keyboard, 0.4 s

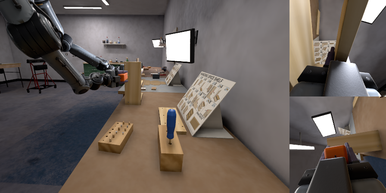R -118 127 861, 63 -2 78, 2 100 1, 46. L -70 125 1152, 100 0 -5, 0 -100 -1, 22. Base. Camera 1227, 1 28 96, 100 -2 0

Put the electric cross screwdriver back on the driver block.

R> f1 w1 x10 L> x22
